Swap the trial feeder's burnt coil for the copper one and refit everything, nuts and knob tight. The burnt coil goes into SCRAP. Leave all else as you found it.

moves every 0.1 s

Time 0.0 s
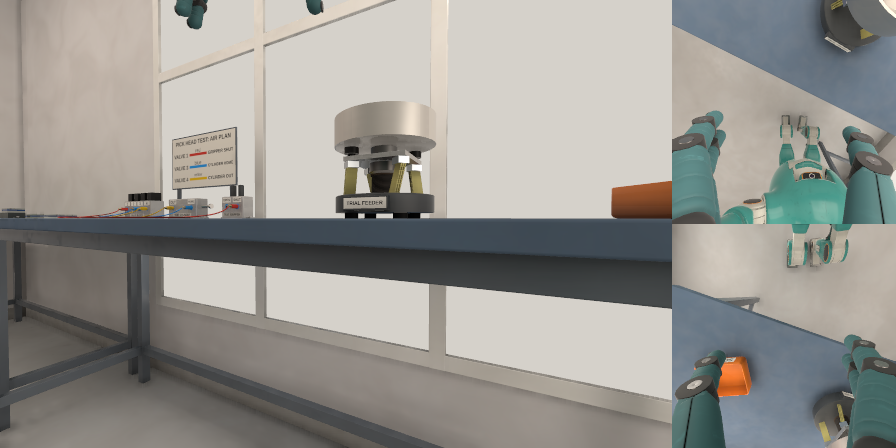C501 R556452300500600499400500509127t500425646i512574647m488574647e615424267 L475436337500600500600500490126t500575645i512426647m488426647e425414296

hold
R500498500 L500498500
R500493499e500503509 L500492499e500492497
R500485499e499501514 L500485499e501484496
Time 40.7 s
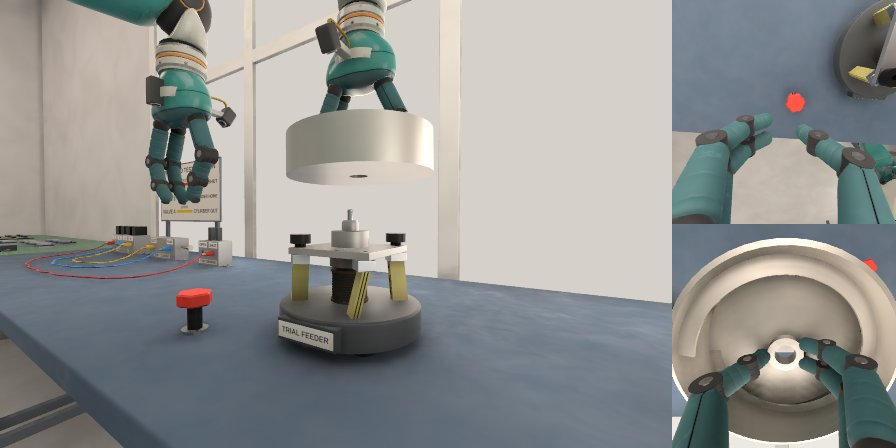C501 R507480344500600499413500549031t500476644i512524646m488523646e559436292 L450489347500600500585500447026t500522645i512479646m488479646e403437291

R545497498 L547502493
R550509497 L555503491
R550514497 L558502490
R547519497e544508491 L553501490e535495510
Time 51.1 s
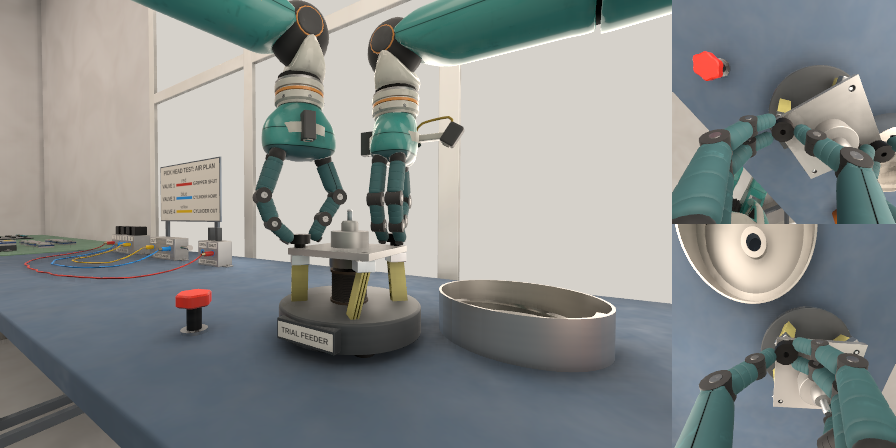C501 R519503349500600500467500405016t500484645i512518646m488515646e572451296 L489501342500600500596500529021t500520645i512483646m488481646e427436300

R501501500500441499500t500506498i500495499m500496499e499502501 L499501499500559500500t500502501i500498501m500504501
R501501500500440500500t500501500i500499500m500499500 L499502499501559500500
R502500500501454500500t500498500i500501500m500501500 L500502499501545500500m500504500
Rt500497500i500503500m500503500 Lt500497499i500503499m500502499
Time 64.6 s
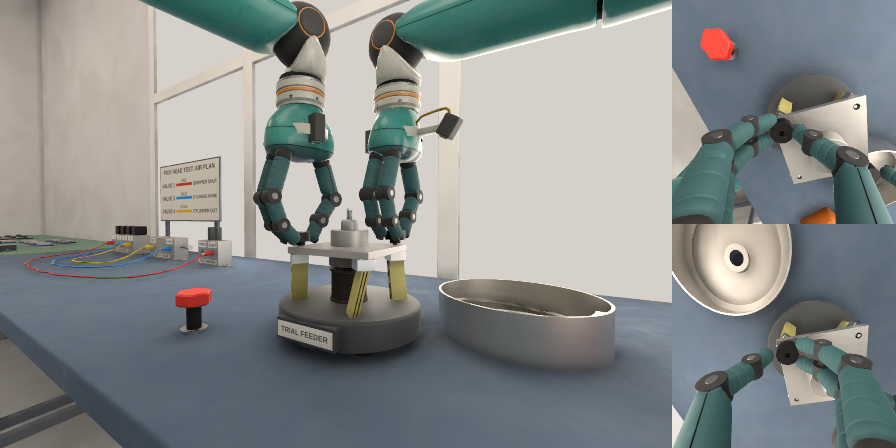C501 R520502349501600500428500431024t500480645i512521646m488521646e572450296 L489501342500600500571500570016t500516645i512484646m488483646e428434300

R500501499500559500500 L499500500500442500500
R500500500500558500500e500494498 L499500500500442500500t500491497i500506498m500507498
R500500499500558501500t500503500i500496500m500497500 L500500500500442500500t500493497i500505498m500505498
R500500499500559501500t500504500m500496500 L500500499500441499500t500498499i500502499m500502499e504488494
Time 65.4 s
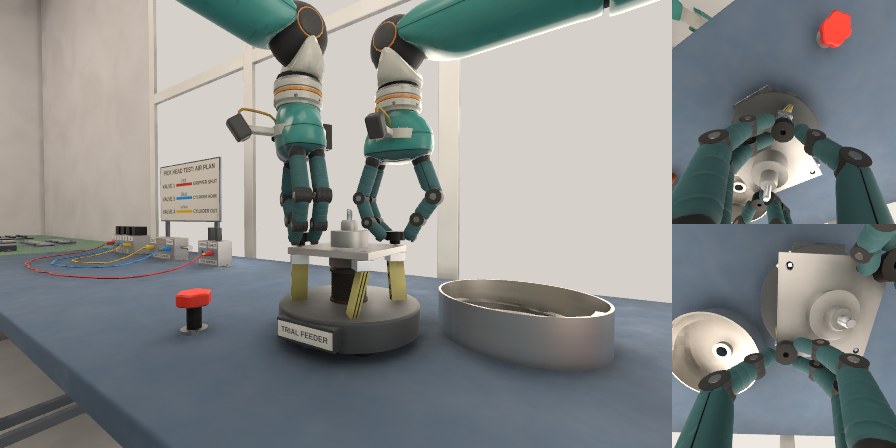C501 R520502348500600500409500542018t500483645i512519646m488516646e572447295 L488501342500600500462500592022t500520645i512482646m488481646e431428297

R500501501500453500500t500511495i500490497m500493497 L501498501500546500500m500499500
R500500501500443500500t500509496i500491497m500495498 L500499501500556500500
R500500501500442500500t500507498i500492498m500496499e499504502 L500500500500558501500i500499500e496509504
R500500501500442499500t500506498 L501500500500559500500t500501500m500499500
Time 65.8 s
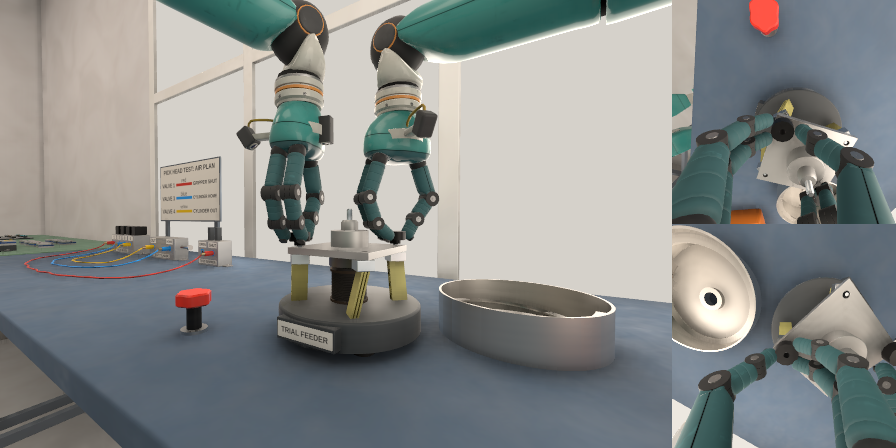C501 R520502348500600499404500472016t500484644i512518646m488516645e572449296 L488501342500600500531500595024t500521645i512480646m488480646e429432299

R500500501500442499500 L502500499500559500500
R500500501500442500500e500504501 L500501499500558500500i500499500
R500500501500441500500t500508497i500491497m500494498 L500500499501558500500e497507503
R501500500500441500500t500507498i500492498m500495499 L500500499501558500500
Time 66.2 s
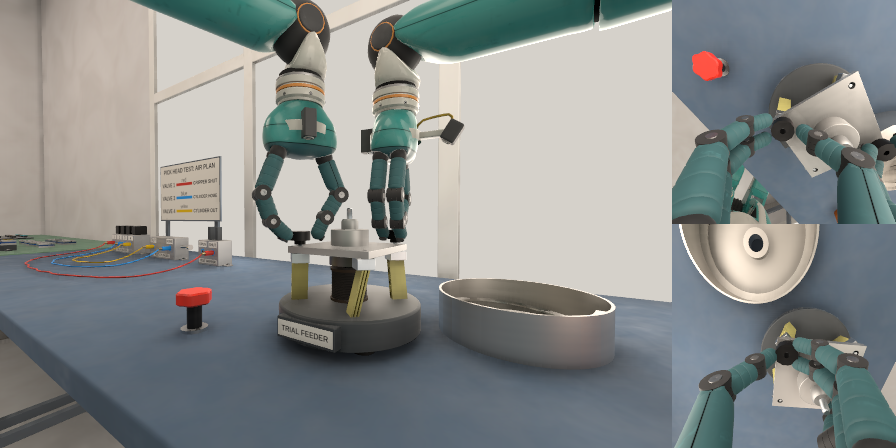C501 R519502349500600500469500405016t500484644i512518646m488516646e571451296 L489500341500600500596500528026t500522645i512479646m488479646e427436301

R501500500501442500500t500506498i500493498m500496499 L501500500500558500500t500497500i500503500m500503500
R501501500501442500500t500502499i500498499m500499499e502503501 L500502500500559500500t500496500m500504500
R501500501500445499500t500499500i500501500m500501500 L500502499500555500500
R501500501500465499500t500498500i500503500m500503500 L500501499500535500500t500496500i500504500m500504500
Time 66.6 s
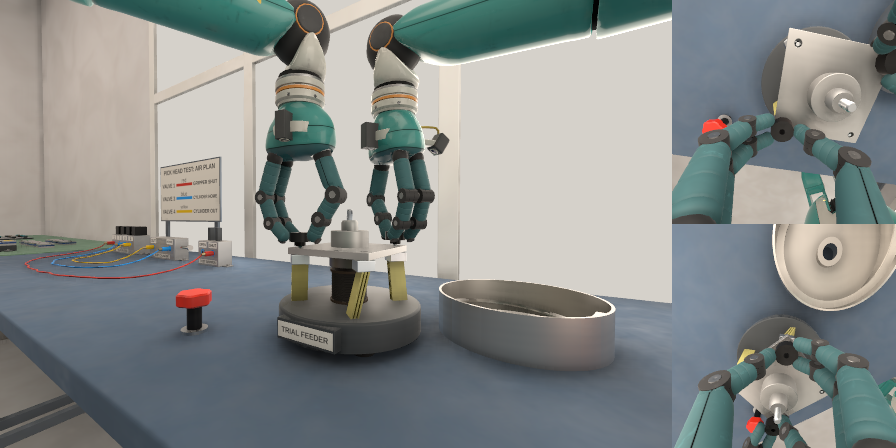C501 R519502349500600500540500409018t500483645i512518646m488516646e571453297 L489501341500600500590500456020t500519645i512482646m488482646e426440302

Rt500497500i500503500m500503500 Lt500499500m500504500
R502501501500498500500 Lt500496499i500502500m500502500
Lt500492497i500505498m500505498
Lt500488495i500509497m500508497
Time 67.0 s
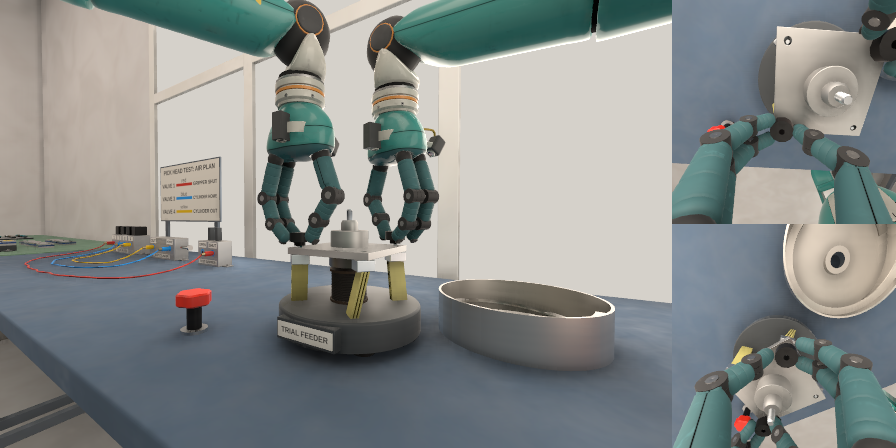C501 R519502349501600500551500414023t500480645i512521646m488520646e571453297 L489501341500600500585500447018t500518645i512482646m488483646e426441302

Lt500490496i500507497m500507497
Lt500490496i500508497m500508497
R500499500500513500500 L500500501500487500500
R501498500500536500500e500495499 L500500501500464500500t500489496e503491497
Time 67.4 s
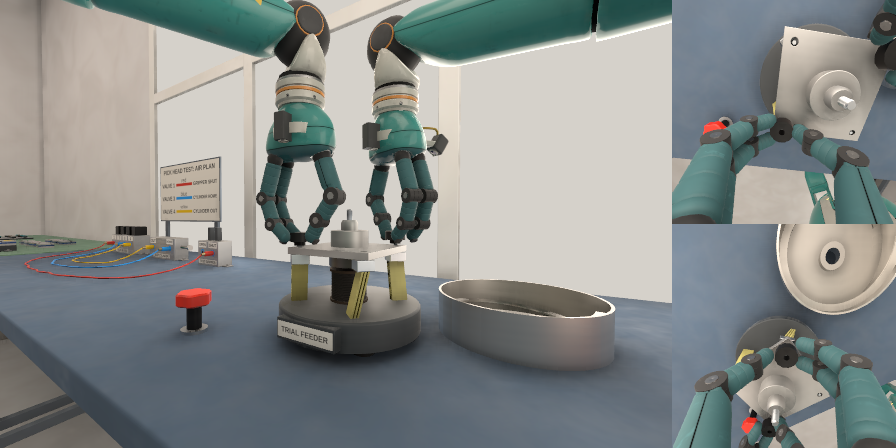C501 R519502349501600500538500407024t500480645i512521647m488520646e571453297 L489501341500600500591500459016t500517645i512484646m488484646e426440302

R501498500500553500500 L501500501500448500500i500508498
R501498500500558500500 L500500501500442500500t500488496m500509498
R500499500500559500500e499495499 L500500501500441500500i500509497m500509497
R500500500500559500500 L499500501500441500500
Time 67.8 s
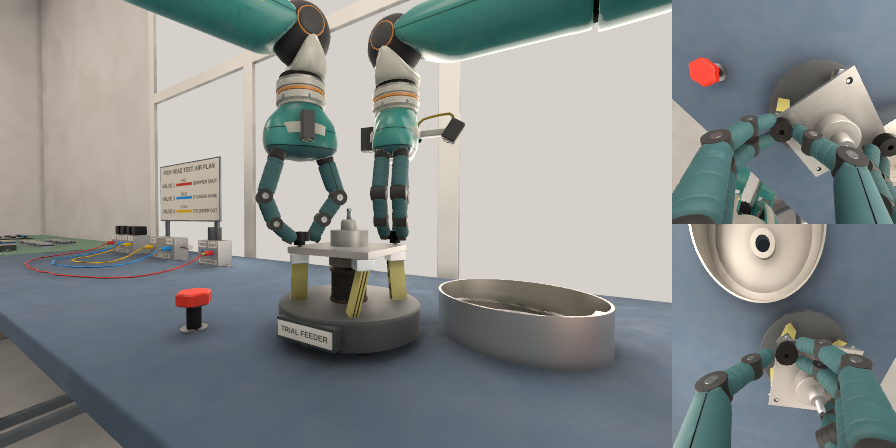C501 R519501349501600500455500411024t500480645i512521647m488520646e571451296 L489501342500600500591500541015t500516645i512484646m488484646e427436301

R501500500500560500500 L499500501500440500500e505489496
R501501499500560500500t500499500m500500501 L499500501499440500500
R501500499500559500500e501493498 L499500501499441500500
R500500499500559500500 L499500500500441500500
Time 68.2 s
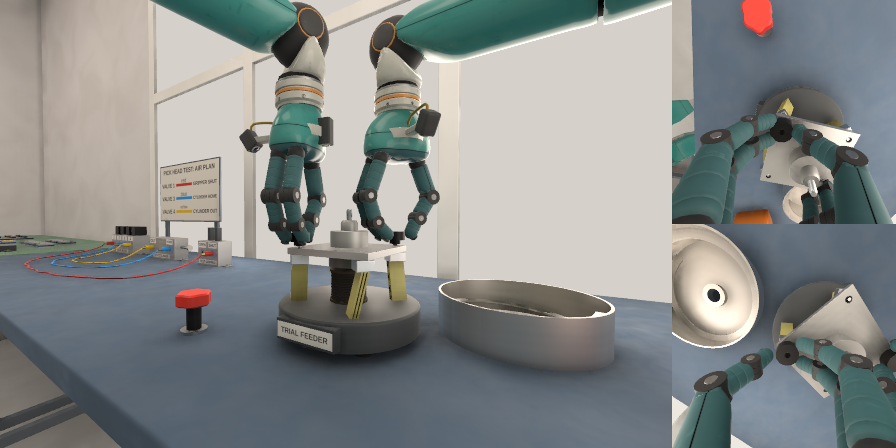C501 R520502348501600499403500477025t500479645i512521647m488520647e571449296 L489501342500600499526501596015t500516645i512484646m488484646e429433299

R500499500500559500500t500504501i500495500m500495500 L499500500500441500500t500494498i500504499m500504499
R500502499500559500500t500504501i500499500e501495498 L499500499500441500500t500501500i500501500m500501500e506488494
R500502499500545500500i500501500m500495500 L499500499500455500500t500501500i500498500m500498500
Rt500501499i500499499m500499499 Lt500503500i500497500m500497500
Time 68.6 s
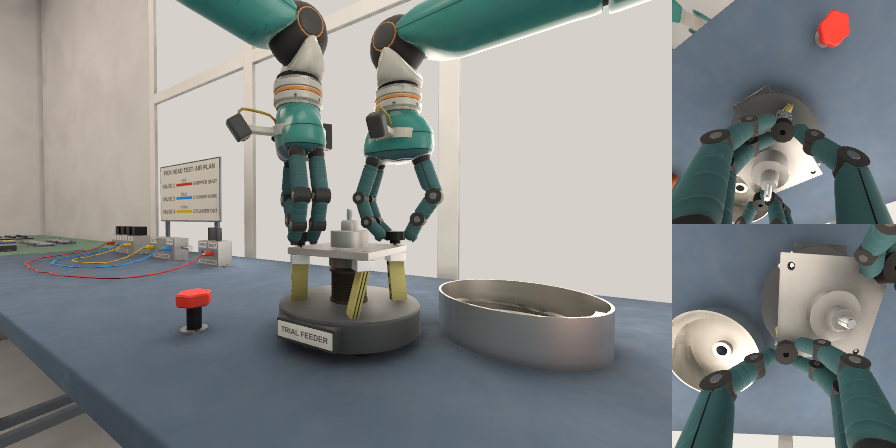C501 R520502348500600499412500547020t500482646i512521647m488517647e572447295 L488501342500600500456500590019t500519646i512483646m488483646e431428297

R500501501500490500500t500504497i500494498m500496498 L500499500500510500500i500496500m500497500
R500501501500463500500t500506497 L501498500500537500500
R500500501500447500500t500505498e500505501 L501498501500553500500t500501500i500499500
R500500501500443500500t500505499i500494499m500496499 L501500501500557500500
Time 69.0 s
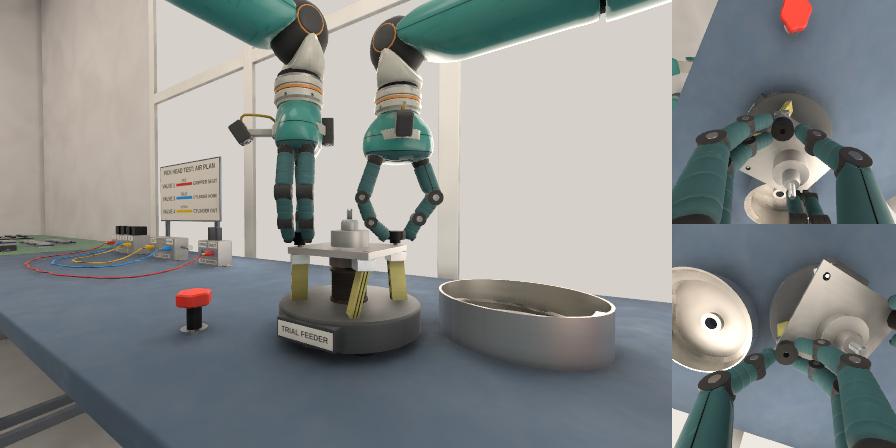C501 R520502349500600499400500493017t500483644i512519646m488515646e572449295 L489500342500600500511500599023t500520645i512480646m488481646e429430298

R500499501500442500500t500506498i500493499m500495499e500503501 L501500500500558500500t500501500e496509504
R500500500500441500500i500493498 L501500499500558500500m500499500
R500500500500441500500t500506498i500492498 L501500499501559500500t500501500i500499500
R500500501500442500500t500508497i500491497m500493497e499503501 L501500499501559500500t500501500m500499500
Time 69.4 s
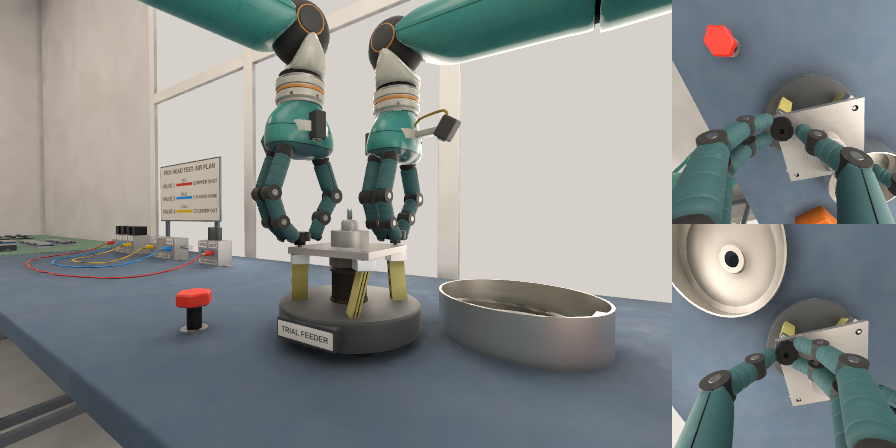C501 R519502349500600499432500427016t500484645i512518646m488515646e571451296 L489501342500600500576500565024t500521645i512480646m488480646e428435300

R501500500501442500500t500509496 L500500499500558500500t500501500m500499500
R501500500501441499500t500510496i500490497m500491497 L500500499500558500500e498507503
R501500501500441499500t500505498i500495499m500496499 L500501499500558500500t500495500i500504500m500504500
R501500500500442500500t500499500i500501500m500500501e501501500 L500502499501558500500
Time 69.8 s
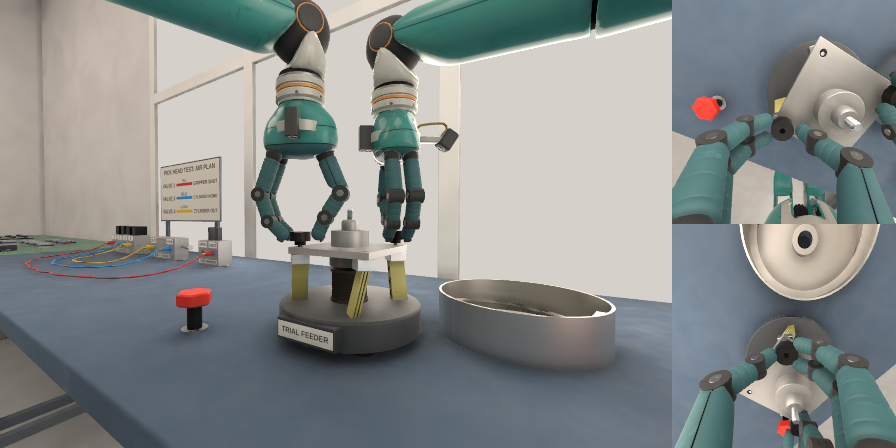C501 R519502349501600500522500402016t500484644i512518646m488515646e571452297 L489501341500600500597500475023t500520646i512480646m488481646e426438302

R502500501500456500500t500498500i500502500m500502500 L500503500501545500500t500495500
R502499501t500497500i500503500m500503500 Lt500499500i500504500m500504500
R502499501500509500500i500503500m500503500 L500501500499490500500t500496498i500502499m500503499
R502499501501537500500t500498500i500501500m500502500 L501500501499463500500t500491496i500505498m500506498
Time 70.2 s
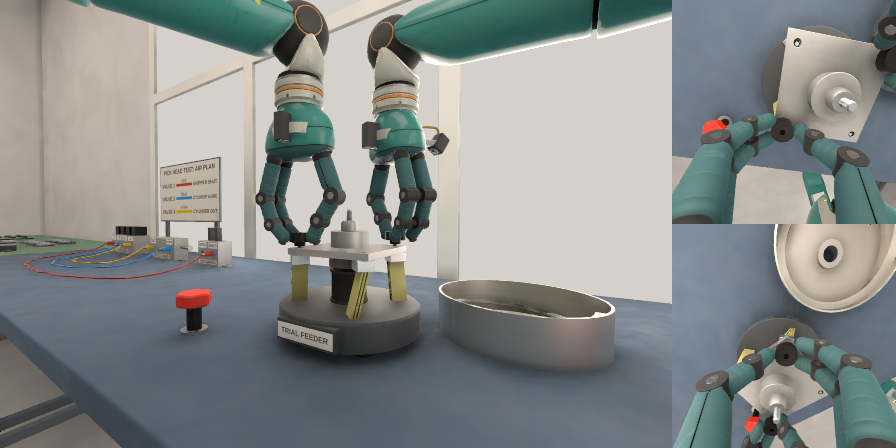C501 R519502349500600500535500406023t500481645i512521647m488519647e571452296 L489501341500600500593500462018t500518645i512483646m488483646e425440302

R502499501500553500500 L501500501500447500500t500488495i500506497m500507497e505490497
R501499500500558500500m500500499e498495500 L500500501500442500500t500492497i500504499m500506498
R501499500500558500500 L500500501500442500500i500505499
R500499500500558500500m500498499e500494498 L500499501500442500500t500492498
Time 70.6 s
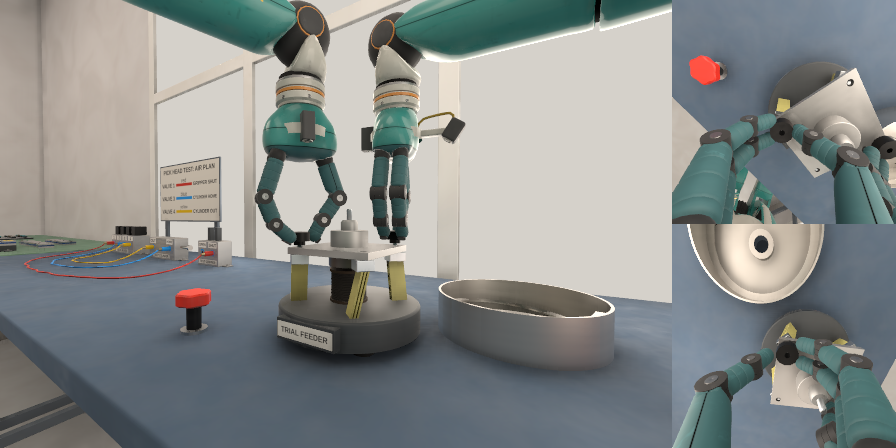C501 R520501349501600500453500412024t500480645i512521647m488520646e571451296 L489501342500600500590500544016t500516645i512484646m488483646e427436301

R501501500500559500500 L500500501500441500500
R501500499500559500500 L499500500499441500500
R501500499500558500500m500498500e501495498 L499500500499442500500t500492497e504489495
R500500499500558500500m500499500 L499500500500442500500
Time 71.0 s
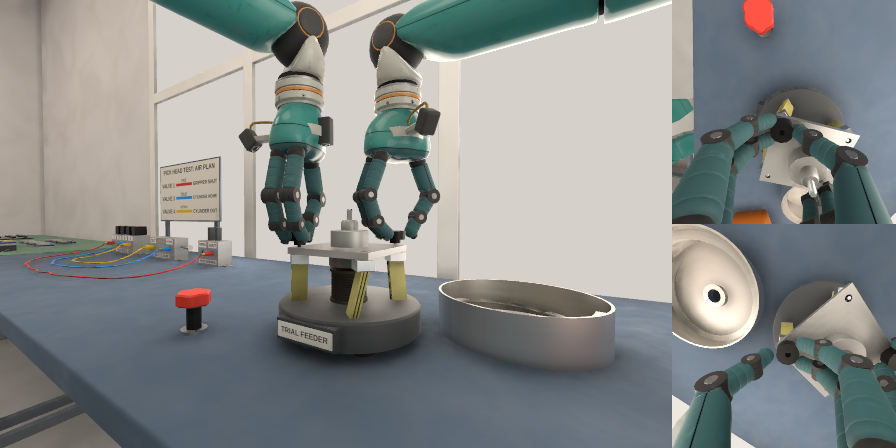C501 R520502348501600499402501478024t500480645i512521647m488519646e572449296 L488501342500600500525500597016t500517645i512484646m488483646e429433299

R499500499500559501500t500503501m500496501e501494499 L499500499500442500500t500496498i500502499m500503499
R500502499500559501500 L499500499500441500500t500501500i500501500m500501500
R500501500500544500500t500504500m500496500 L499500499500455500500t500501500i500498500m500498500
Rt500502499i500497499m500498499 L500499500t500502500i500497500m500497500
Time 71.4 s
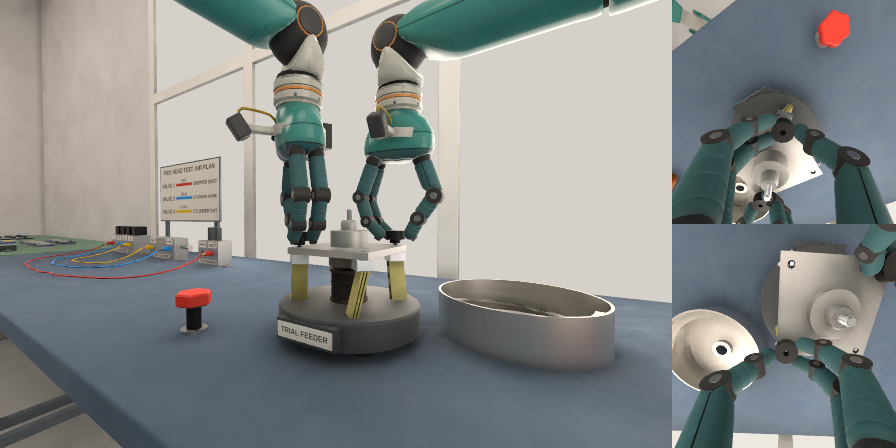C501 R520502348500600499412500547020t500483646i512521647m488516647e572447295 L488501342500600500456500590019t500519646i512483646m488483646e430428297

R499500500500490500500t500506498i500493499m500495498 L500499500500510500500t500503500i500496500m500496500e500500500
R500500500500463500500t500509497i500491498m500493498e501501500 L501498500500537500500
R500500500500447500500t500507497i500493498m500495498 L501498500500553500500i500499500m500499500
R500500501500443500500t500508497i500492498m500495498 L500499500500557500500t500501500
